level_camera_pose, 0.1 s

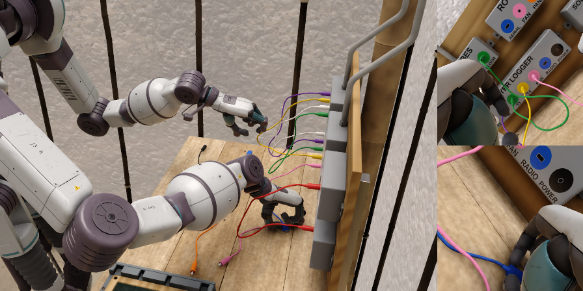R 196 872 964, 9 99 -10, 97 -7 22, 6, tips 24 38 133, 27 75 135, 8 54 93. L 115 701 1218, 49 86 15, -84 42 34, 14, tips 24 -34 133, 26 -83 135, 9 -54 93. Base. Camera 872, 0 52 85, 100 0 0
R549718491509599490597493522006t500500500i500500500m500500500 L529675554549586515416542534014t500500500i500500500m500500500 B500500500

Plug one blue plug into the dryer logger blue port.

R549719491509599490597493522001t501502500i500495500 Lt499500500i500499500
